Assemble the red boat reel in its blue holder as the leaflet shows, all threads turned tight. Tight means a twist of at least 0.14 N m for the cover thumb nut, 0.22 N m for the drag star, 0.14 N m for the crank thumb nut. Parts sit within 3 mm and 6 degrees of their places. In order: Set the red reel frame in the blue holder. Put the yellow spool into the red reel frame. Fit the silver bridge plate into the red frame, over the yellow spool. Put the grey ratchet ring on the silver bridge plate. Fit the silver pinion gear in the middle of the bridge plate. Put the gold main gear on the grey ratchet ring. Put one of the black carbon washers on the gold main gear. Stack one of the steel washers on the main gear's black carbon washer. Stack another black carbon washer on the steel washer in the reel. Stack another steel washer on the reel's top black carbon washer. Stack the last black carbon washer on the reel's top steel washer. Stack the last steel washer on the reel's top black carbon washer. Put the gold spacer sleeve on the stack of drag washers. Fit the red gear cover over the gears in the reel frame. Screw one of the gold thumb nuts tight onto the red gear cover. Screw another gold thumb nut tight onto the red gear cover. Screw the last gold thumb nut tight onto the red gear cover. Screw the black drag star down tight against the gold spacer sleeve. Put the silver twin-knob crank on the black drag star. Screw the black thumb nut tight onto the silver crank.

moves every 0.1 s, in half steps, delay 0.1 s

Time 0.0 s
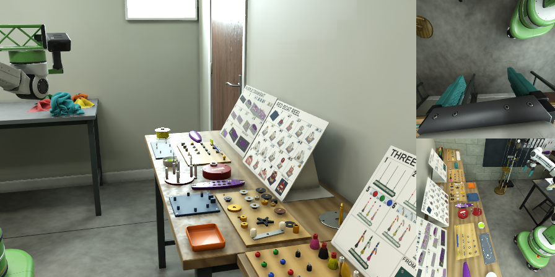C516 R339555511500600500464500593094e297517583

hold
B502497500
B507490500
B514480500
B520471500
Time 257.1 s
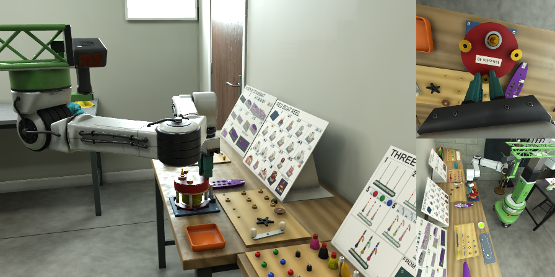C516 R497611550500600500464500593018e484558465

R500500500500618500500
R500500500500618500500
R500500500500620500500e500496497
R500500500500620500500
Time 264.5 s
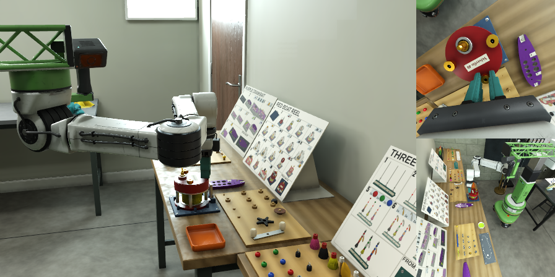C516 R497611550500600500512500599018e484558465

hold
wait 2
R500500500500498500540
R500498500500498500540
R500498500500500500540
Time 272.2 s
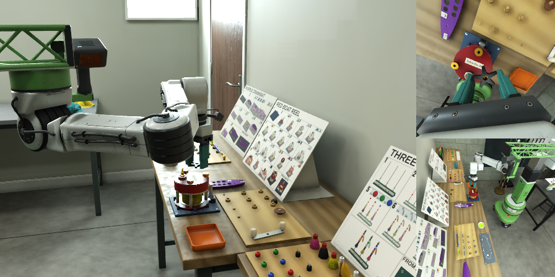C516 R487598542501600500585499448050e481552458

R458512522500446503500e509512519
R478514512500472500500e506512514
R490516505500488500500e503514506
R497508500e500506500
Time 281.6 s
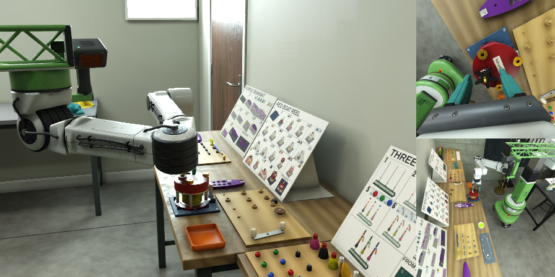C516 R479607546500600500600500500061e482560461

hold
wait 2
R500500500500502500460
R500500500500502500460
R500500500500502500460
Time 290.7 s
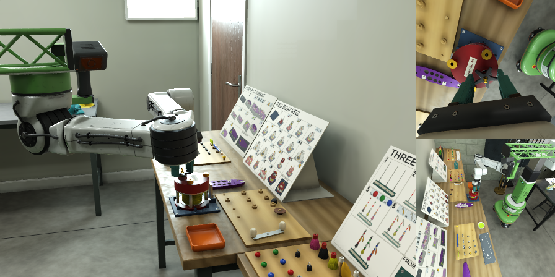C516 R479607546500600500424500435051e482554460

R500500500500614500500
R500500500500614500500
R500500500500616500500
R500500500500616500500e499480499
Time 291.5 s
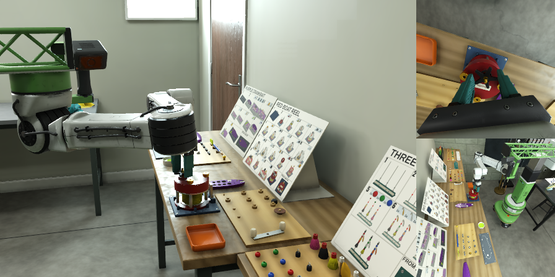C516 R479607546500600500451500587051e481548460

R500500500500616500500
R500500500500616500500
R500500500500616500500e499486501
R500500500500616500500
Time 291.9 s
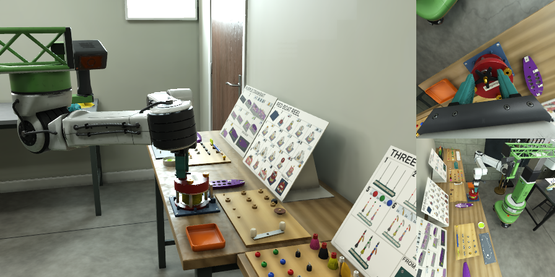C516 R479607546500600500521500598051e481546460

R500500500500608500500
R500500500500570500500
hold
hold
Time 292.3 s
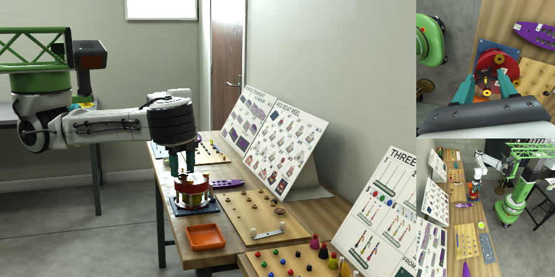C516 R479607546500600500581500559051e481544460

hold
R500498500500498500511
R500498500500496500500
R500500500500494500500e499492501
R500500500500484500500
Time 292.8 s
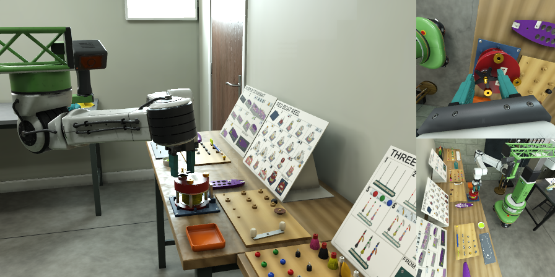C516 R479607546500600500580500560051e481543460

R500500500500448500500
R500498500500410500500
R500498500500390500500
R500500500500384500500e501512501
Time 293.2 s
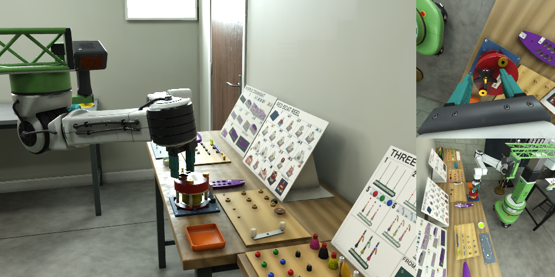C516 R479607546500600500546500589062e481546460

R500500500500384500500
R499500499499384499500
R499500499500384500500
R499500501500384500500e501510501
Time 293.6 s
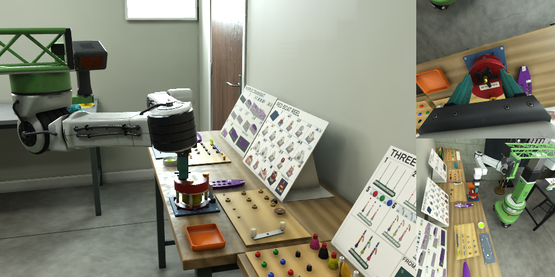C516 R479607546500600500475500597062e481548460

R500498500500386500500
R500498500499386499500
R500500500500384500500
R500500500500384500500e500508500
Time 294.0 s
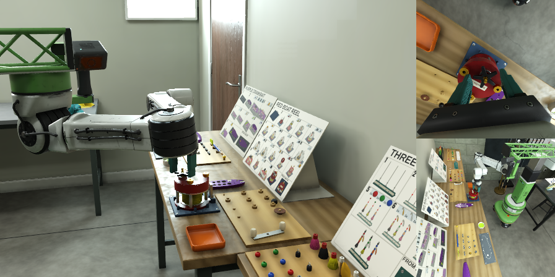C516 R479607546500600500408500538062e481552460

R500500500500384500500
R500498500499384499500
R500498500500384500500e502508504
R500500500500384500500
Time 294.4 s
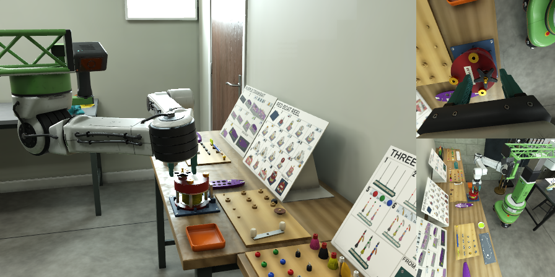C516 R479607546500600500410500457062e482553460

R500500500500386500500
R499500499500386500500
R499498499500384500500e500508500
R500500500500384500500
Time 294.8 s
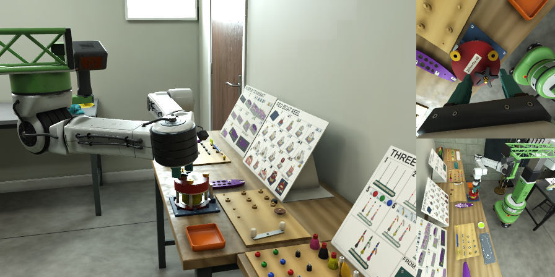C516 R479607546500600500470500405062e482556460

R500500500500384500500
R500500500500384500500e501508499
R500500500500384500500
R500500500500392500500
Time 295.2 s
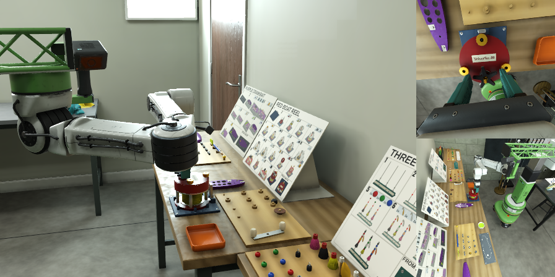C516 R479607546500600500551500414062e482558460

R500498500500432500500
R500498500500474500500
hold
hold
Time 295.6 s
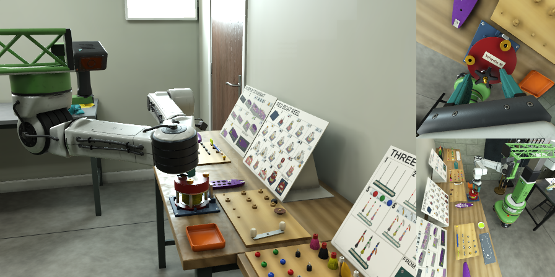C516 R479607546500600499581500441062e482559461

R500500500500500500460
R500500500500502500460
R500500500500502500460
R499500499501504499460
R499500499501506499490
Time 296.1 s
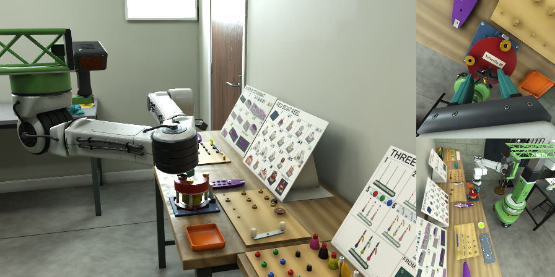C516 R479607546500600500580500441051e482559460

R500500500500516500490
R500500500500554500490e500488497
R500500500500594500500
R500500500500616500500
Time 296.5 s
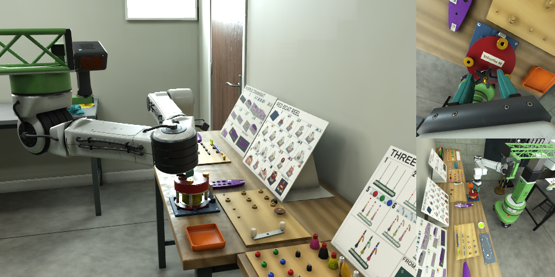C516 R479607546500600500562500421051e482558460

R500500500500622500500e500486500
R500500500500624500500
R500500500500622500500
R500500500500622500500e500488503
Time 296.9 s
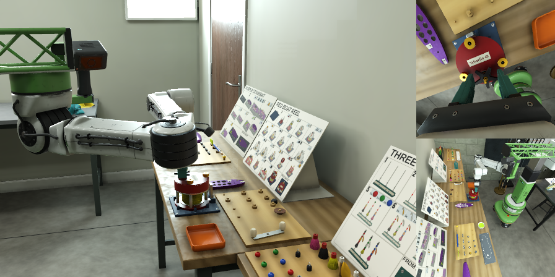C516 R479607546500600500491500400051e482556460

R500500500500622500500
R500500500500622500500
R500500500500622500500e499484499
R500500500500624500500
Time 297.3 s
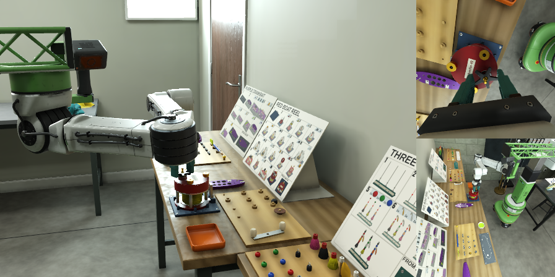C516 R479607546500600500412500452050e481553460

R500500500500624500500
R501500501500622500500
R501500501500618500500
R501500501500602500500e500488500
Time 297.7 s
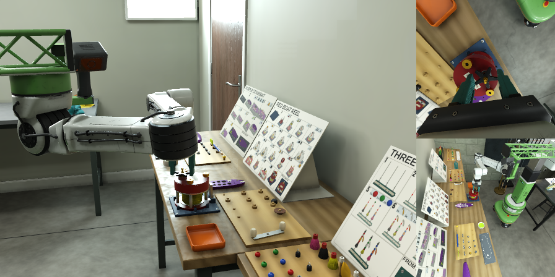C516 R479607546500600500404500527050e481551460

R501500501500582500500
R500500500500558500500
R500500500500538500500
R500500500500496500500
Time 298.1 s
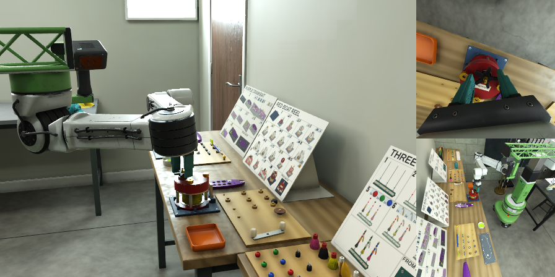C516 R479607546500600500437500578050e481550460

hold
hold
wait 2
R500500500500496500510
R501500501500496500508
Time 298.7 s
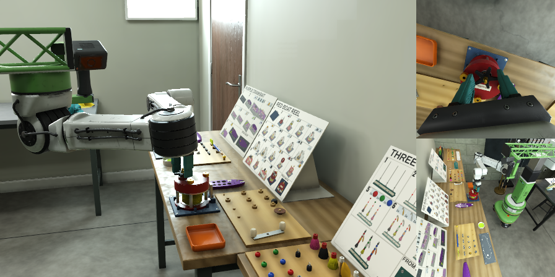C516 R479607546500600500435500576050e481550460

hold
hold
hold
R497498500
hold
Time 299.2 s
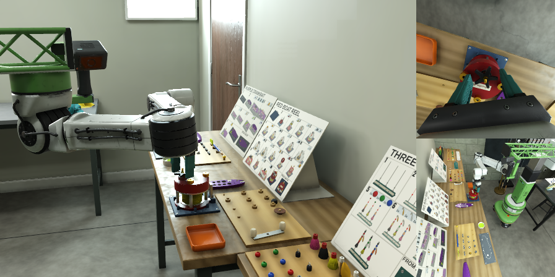C516 R479607546500600500434500575060e481550460

hold
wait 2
R500496500
R500476500
R501454499
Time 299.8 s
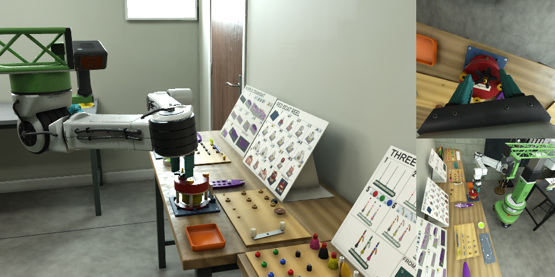C516 R479607546500600500433500575058e481549460

R512446490500502500500
R529452477500504500500
R553472457500508500500e478482461
R575492439500510500500
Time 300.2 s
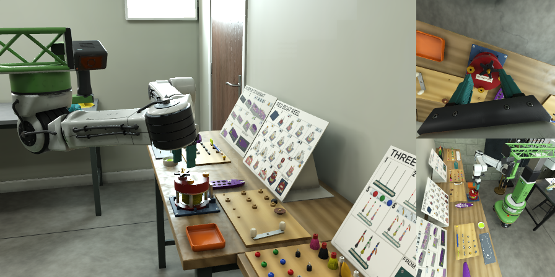C516 R483597543500600500435500576058e479544456

R587512428500512500500
R590524425500512500500
R590532425500512500500
R589536427499512499500e483526471
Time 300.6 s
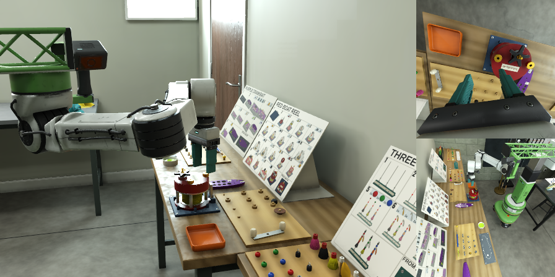C516 R501599528499600500442499581058e474549446

R590540428499512499500e485522475
R589542430499512499500e488524481
R588544431501512499500e492528488
R586548430500512497500e497526494
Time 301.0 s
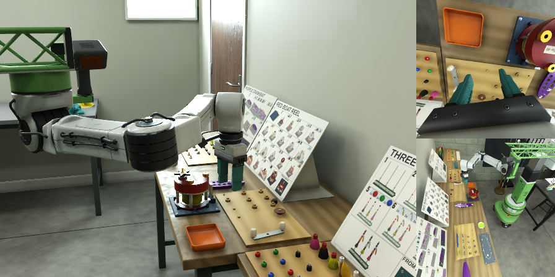C516 R520608513499600500449500586058e471554442

R585552431499512499500
R579552437499512499500
R561548451499510499500
R544540464500506497500
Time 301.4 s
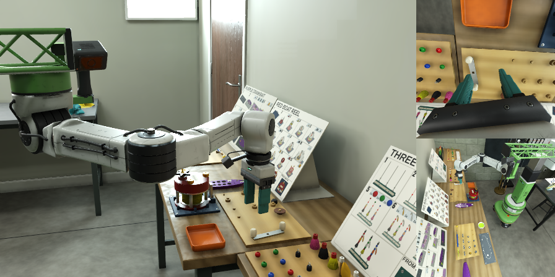C516 R536618499499600500456500590058e472560443

R525528482
R512518492
hold
R501502501
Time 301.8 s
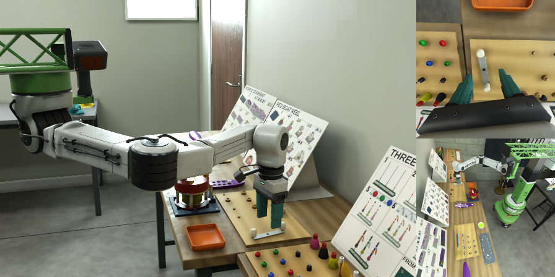C516 R541624495500600500458500591058e472563444

hold
hold
hold
R498520496500502500471e499506499
R495540493500504500500e496516496
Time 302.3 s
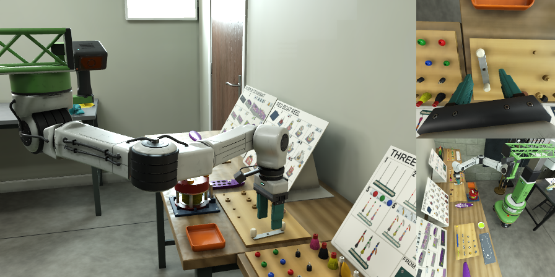C516 R541624496500600500458500591058e472563444

R495546493
R498534496500502500500
R500518500
R500506500
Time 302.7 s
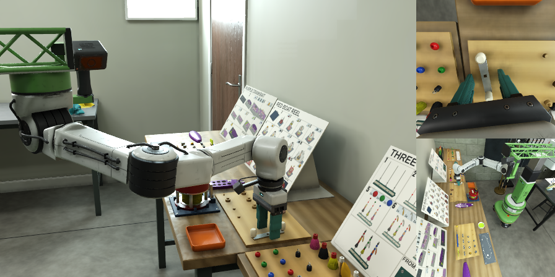C516 R541632494500600500460500592044e472567443

hold
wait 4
R500500500500500500470
hold
hold
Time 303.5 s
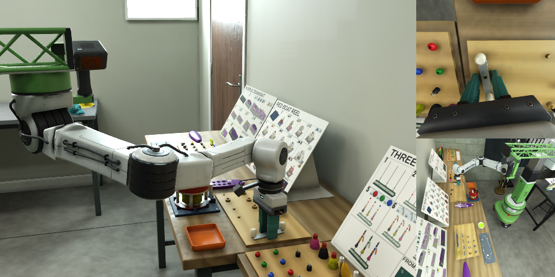C516 R541633494500600500460500592029e472567443

hold
hold
hold
R499486501
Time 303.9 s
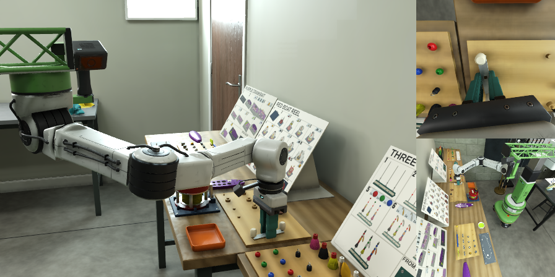C516 R541633494500600500460500592017e472567443

R499462501
R488438510500492500500
R469422525500478500500e495454490
R448416542500466500500e497448489
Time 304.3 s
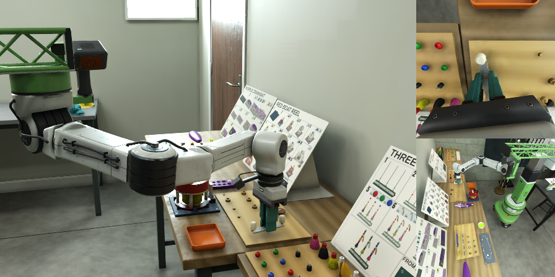C516 R539624496500600500456500590017e471561442

R433424555500458500500e497454492
R422440564500452503500
R421442569500446503500
R417454570500444503500e505476507
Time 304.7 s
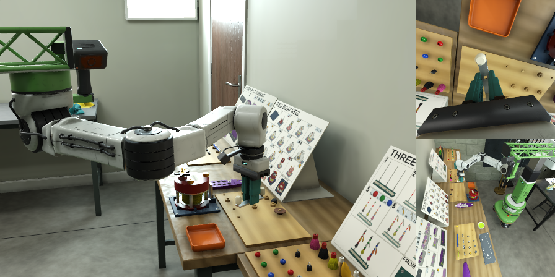C516 R527610506501600500434501575017e470555441

R414458573501444501500e508476512
R413462575501444501500e512478519
R411468576500442500500e517480526
R411472576500442500500e523482537
